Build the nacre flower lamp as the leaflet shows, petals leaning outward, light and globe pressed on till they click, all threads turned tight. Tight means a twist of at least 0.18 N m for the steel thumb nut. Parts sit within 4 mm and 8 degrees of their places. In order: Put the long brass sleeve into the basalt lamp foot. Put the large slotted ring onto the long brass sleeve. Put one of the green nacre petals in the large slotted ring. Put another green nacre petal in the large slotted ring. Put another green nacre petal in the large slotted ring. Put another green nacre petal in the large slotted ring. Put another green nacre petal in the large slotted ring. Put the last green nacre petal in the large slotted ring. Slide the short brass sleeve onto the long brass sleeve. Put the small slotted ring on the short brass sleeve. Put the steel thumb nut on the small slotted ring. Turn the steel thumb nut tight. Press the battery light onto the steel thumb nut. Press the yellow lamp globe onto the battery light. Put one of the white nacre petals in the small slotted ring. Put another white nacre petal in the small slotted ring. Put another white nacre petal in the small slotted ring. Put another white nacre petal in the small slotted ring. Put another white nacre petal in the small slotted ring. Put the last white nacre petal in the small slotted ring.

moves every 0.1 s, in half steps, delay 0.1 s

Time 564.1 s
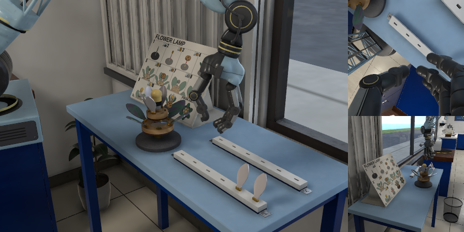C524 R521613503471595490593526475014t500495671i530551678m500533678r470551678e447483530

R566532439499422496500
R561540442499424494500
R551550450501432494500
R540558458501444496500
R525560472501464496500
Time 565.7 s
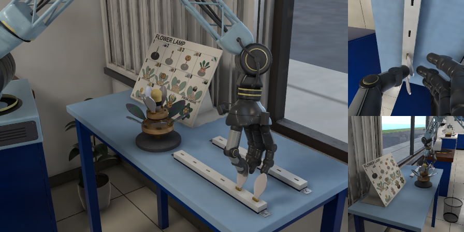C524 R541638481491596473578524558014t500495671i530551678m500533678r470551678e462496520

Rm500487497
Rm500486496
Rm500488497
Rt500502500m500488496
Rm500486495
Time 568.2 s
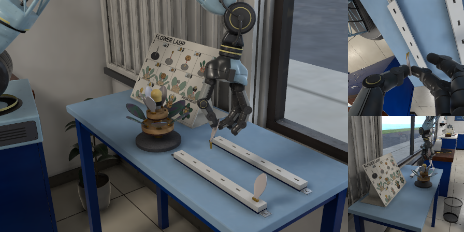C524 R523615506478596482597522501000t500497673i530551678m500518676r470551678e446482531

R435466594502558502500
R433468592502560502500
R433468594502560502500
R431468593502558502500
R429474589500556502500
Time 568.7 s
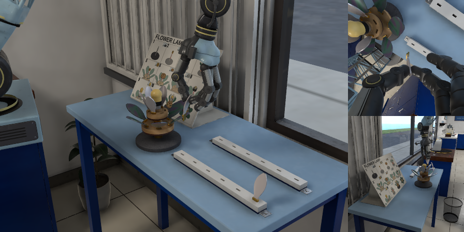C524 R505606532473596498583522450000t500497673i530551678m500518676r470551678e431473537

R430484583500554502500e443474514
R441498571502542502500e457482513
R454512555502528502500
R472524534502516502500
R487524518
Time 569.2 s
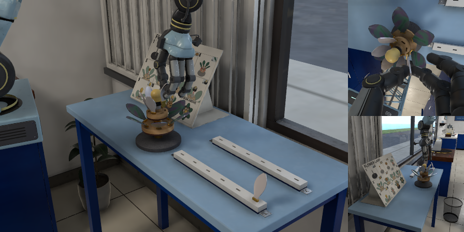C524 R489605551473596508558523422000t500497673i530551678m500518676r470551678e417467541

R495518505
R498510500
R500504500
R500502500
hold
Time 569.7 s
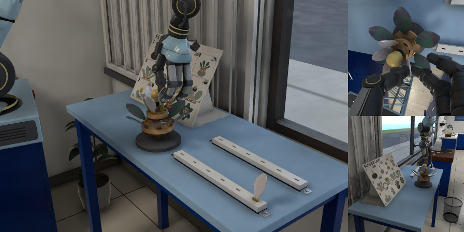C524 R488608553473596509557524422000t500497673i530551678m500518676r470551678e418468542

hold
R500500500
R502504500500502500500
R502508500500504500500
R500510500500504502500
R498510500
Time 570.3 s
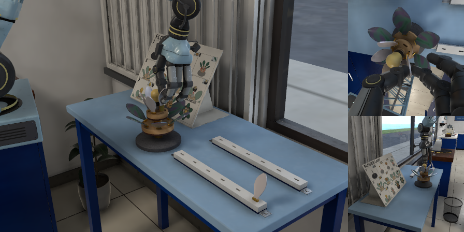C524 R488609553473596509556524421000t500497673i530551678m500518676r470551678e419468542

R498506500
R496504499
hold
R498504500
R500506498502500500500
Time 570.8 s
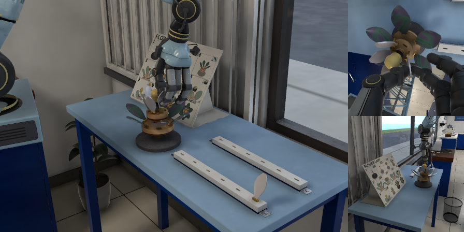C524 R487611553472596510555524420000t500497673i530551678m500518676r470551678e420469543

R505508497504500501500
R507508497506500503500
R504510499
R500512498502502502500
R498510498
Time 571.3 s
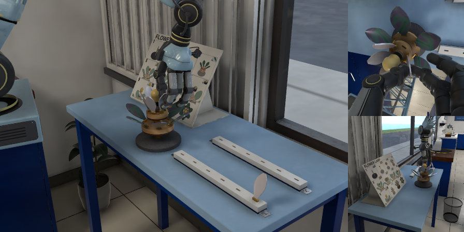C524 R488613552471595512555527421000t500497673i530551678m500518676r470551678e423470542

R500504498502500500500
R500500500500500500500
R500500500500500500500
hold
R500500500
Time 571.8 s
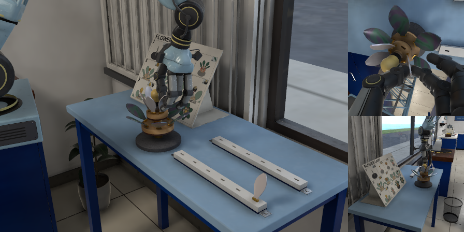C524 R488614552470594513554528421000t500497673i530551678m500518676r470551678e424471543

hold
hold
Rt500502499m500493497
Rt500498497m500506499
hold
Rm500506498
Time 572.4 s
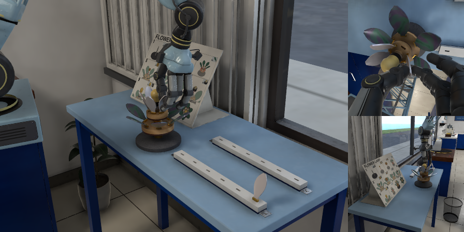C524 R488614552470594513554528421001t500496672i530551678m500520676r470551678e424471542

Rm500507499
Rm500511502
Rm500508503
hold
hold
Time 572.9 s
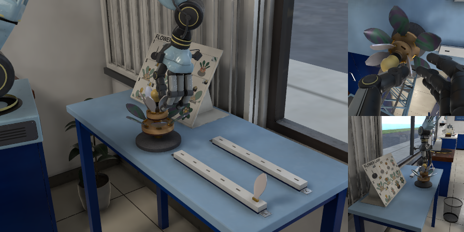C524 R488614552470594513554528421014t500495670i530551678m500533677r470551678e424471542

Rm500500501
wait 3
R502494498
R505486497
R508474491
R513468482500498500500
R527474464500494500500
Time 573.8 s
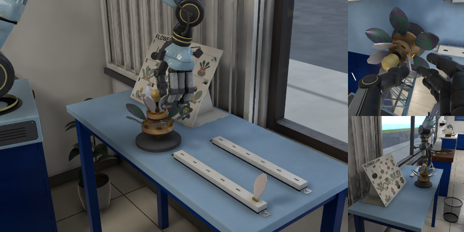C524 R489611551470594513554528421014t500495670i530551678m500533678r470551678e423470542

R540486446500486500500
R554508426500472500500
R562526413500458500500
R567540410498446498500
R567542408498440498500
